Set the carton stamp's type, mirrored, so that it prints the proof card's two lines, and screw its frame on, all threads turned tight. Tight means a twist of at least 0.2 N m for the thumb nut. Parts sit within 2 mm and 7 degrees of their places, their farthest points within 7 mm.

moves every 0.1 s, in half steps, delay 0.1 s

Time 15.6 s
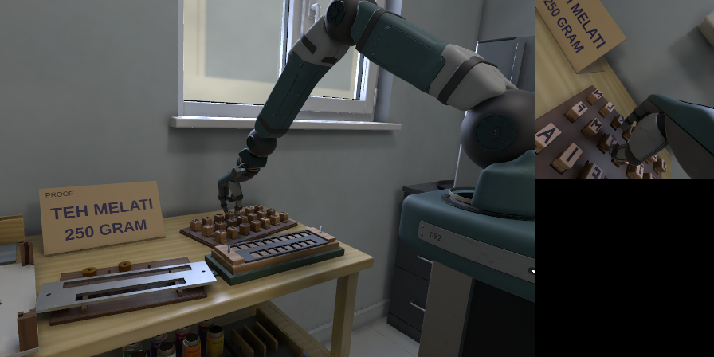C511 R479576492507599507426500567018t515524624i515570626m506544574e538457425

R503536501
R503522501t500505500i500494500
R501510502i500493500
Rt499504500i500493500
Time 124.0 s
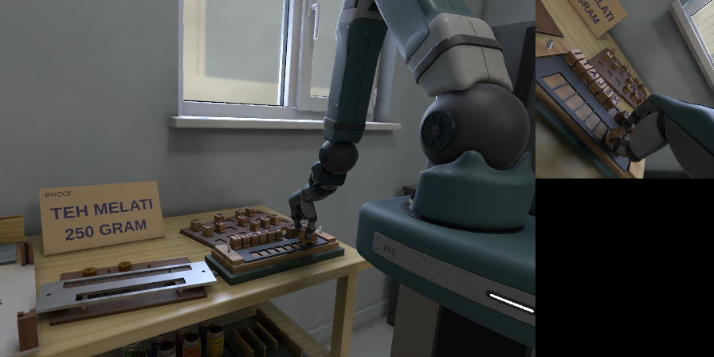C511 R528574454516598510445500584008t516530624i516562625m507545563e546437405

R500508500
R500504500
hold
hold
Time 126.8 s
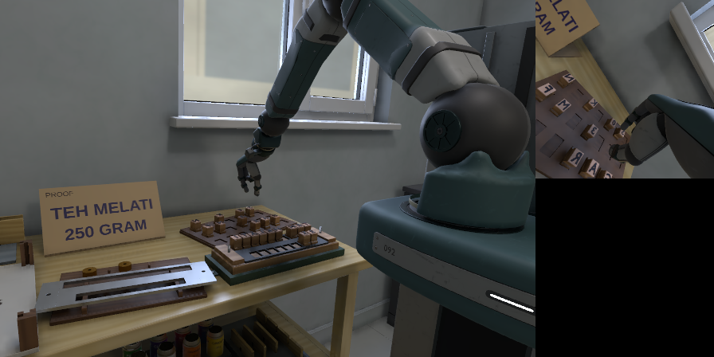C511 R490561502516598514433501574018t515524624i515570626m506543574e534449415

R444546567508486494500
R461534547507490496500
R480518522
hold
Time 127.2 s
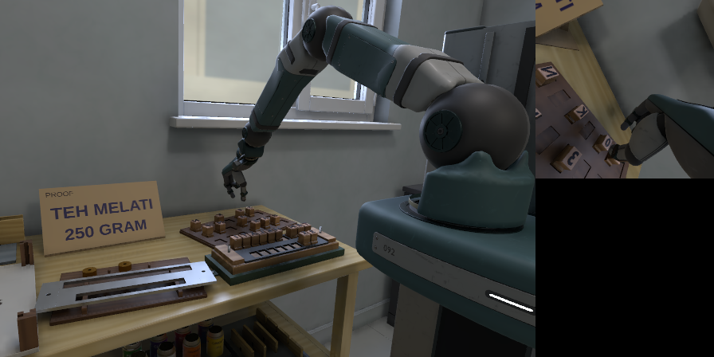C511 R481569515519596520426501567018t515524624i515570626m506543574e528466424

hold
hold
R505526504502498499500
R508552507504498498500
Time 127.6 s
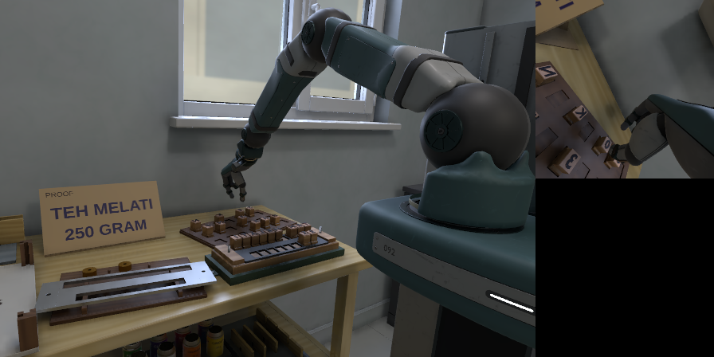C511 R480570515519596520426500567018t515524624i515570626m506543574e528466424

R510562511
R510552511t500501500i500499500
R508534507
R504520503500500500500t500505500i500493500
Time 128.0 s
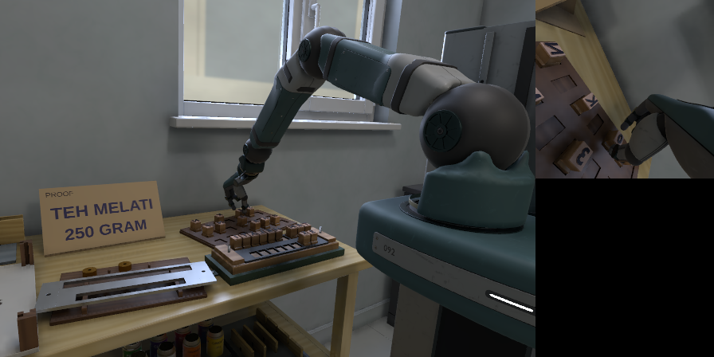C511 R483581517520596522426500567018t515524624i515570626m506543574e527473427

R501510502
Rt500505500i500493499
Rt500504500
R500500500t500499500
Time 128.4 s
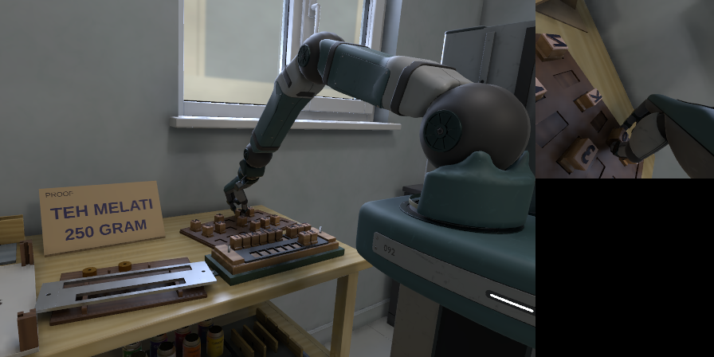C511 R483583517520596522426500567010t515528624i515563626m506543574e527476428

Rt501503499i501495499
Rt501507498i502491498m500500497
R500498500t501511497i502490497
R500492500m501500497
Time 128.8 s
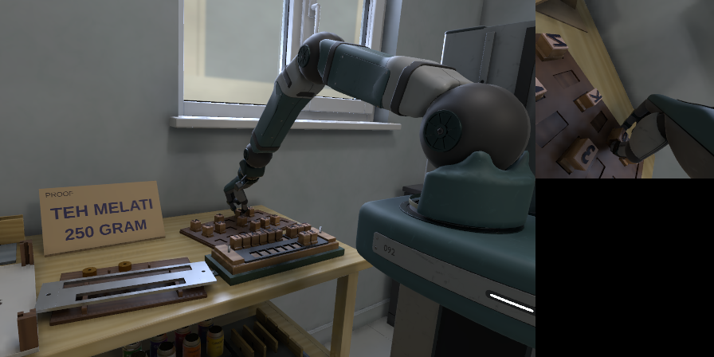C511 R483583517520596522426500567008t515529624i516561625m506543572e527476428

R500482500i501490497m501500497
R500454500m500500497
R503424496m500500497
R516404483498502501500
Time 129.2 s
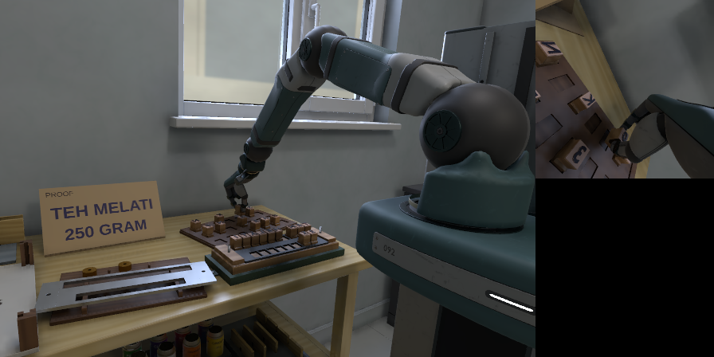C511 R483574517520596522426500567008t515529624i516561625m506543568e528470426

R530402467498504501500m500500497
R544412450499506503500
R555422436497508504500
R563428430497510504500m500501497
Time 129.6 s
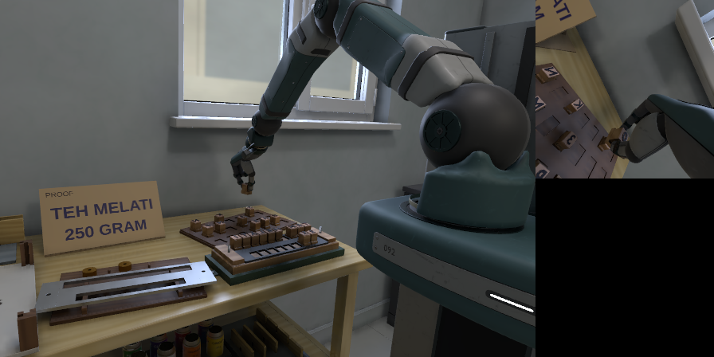C511 R489558509519596521428499569008t515529624i516561625m507544566e532456419

R563430430496510502500
R556438438496510502500
R546450449496508502500
R530472471
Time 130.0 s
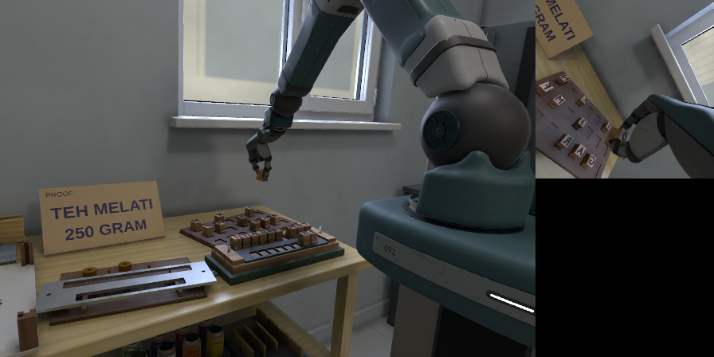C511 R501543495517597518433498574009t515529624i516561625m507545563e542436403

R512490489
hold
hold
B501500500
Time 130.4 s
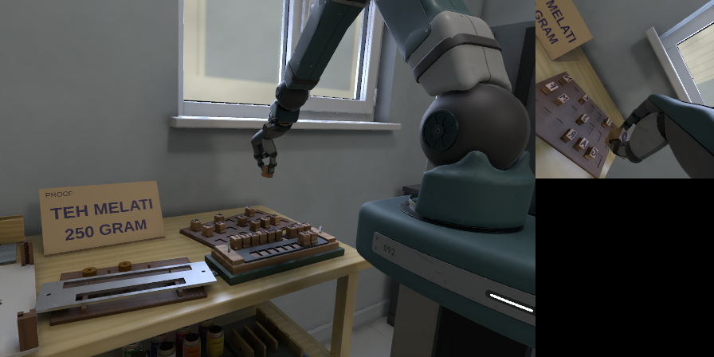C511 R503542493518597518433499575009t515529624i516561625m507545563e543435402

B509500500
B523500500
B533500500
R496498497 B533500500
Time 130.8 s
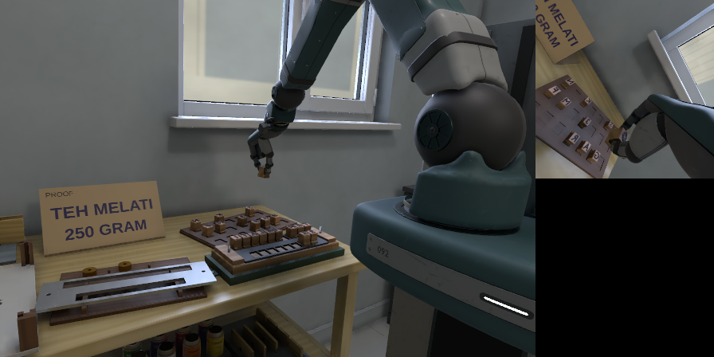C511 R497542489518597518433499575009t515529624i516561625m507545563e537435398

B520500500
hold
hold
hold
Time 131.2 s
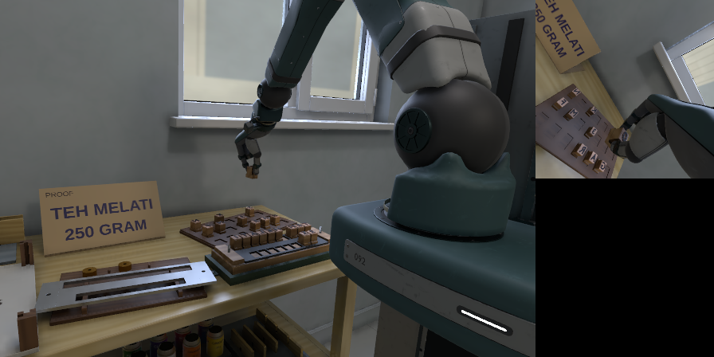C511 R493542486518597518434499575009t515529624i516561625m507545563e532435395

R496500497
hold
hold
hold
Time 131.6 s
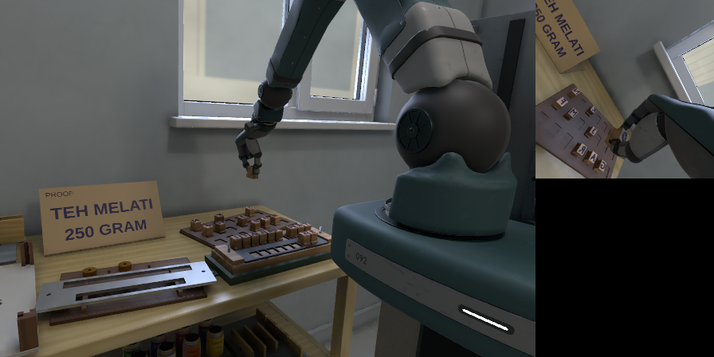C511 R493542486518597518433499575009t515529624i516561625m507545563e533435395

hold
R521516476500502500500
R542532451500504500500
R557544432500506500500
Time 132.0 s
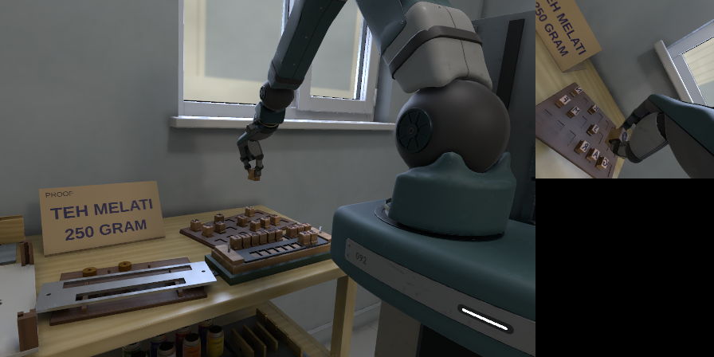C511 R495544483518597517434499575009t515529624i516561625m507545563e533435394

R563548425500506500500
R566552423500508500500
R568552422500508500500
R568550422500508500500
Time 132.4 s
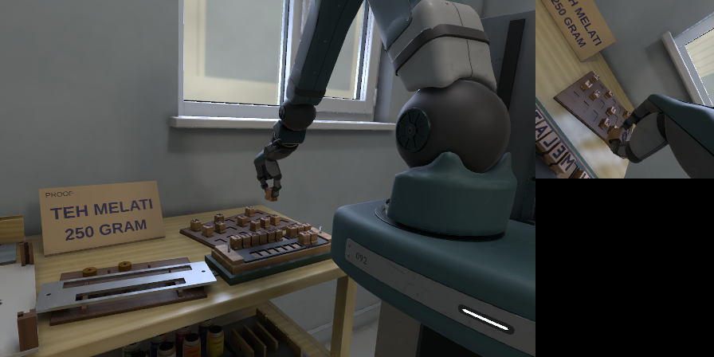C511 R508554468518597517438498578009t515529624i516561625m507545563e537432391

R567550425499508498500
R560546433497508499500
R550538445497508499500
R530522467
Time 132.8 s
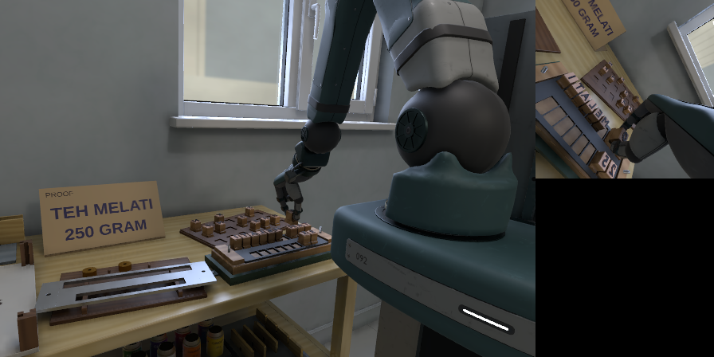C511 R520564453519597516442498582009t515529624i516561625m507545563e539431391

R513508486500502500500
hold
R501500502
hold
hold
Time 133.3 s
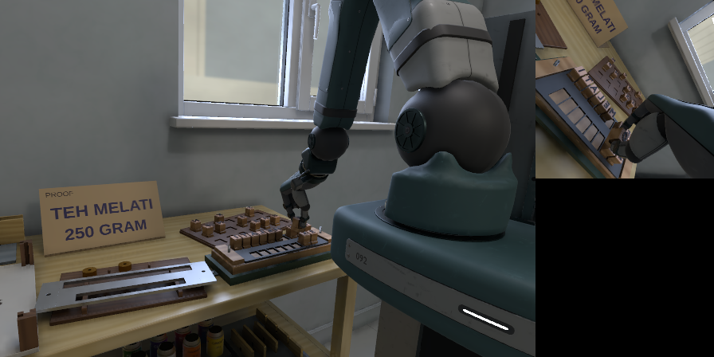C511 R523566450520597515444498583009t515529624i516561625m507545563e540431392

R501518502498502501500
R502536504496504502500
R500544504496504502500t502510497i501491497
R499538503
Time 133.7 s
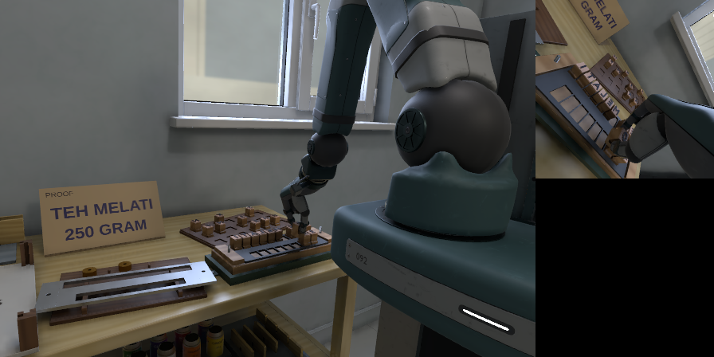C511 R523570451519597513445499584009t515529624i516561625m507545563e539434395

R500526500
R502518499
R500512500
R500508500
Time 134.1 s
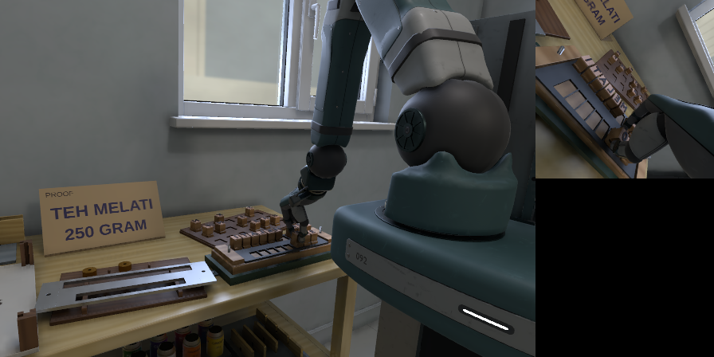C511 R523576451519597513446499584008t516530624i515562625m507545563e538438401

hold
R500502500
hold
hold
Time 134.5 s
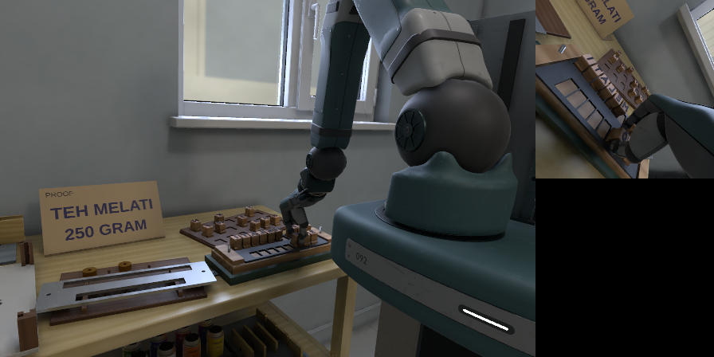C511 R523576451519597513445499584008t516530624i515562625m507545563e537439402

Rt500507498i501493498
Rt500503500i500498500
Rt500499500i500501500
Rt500497500i500503500
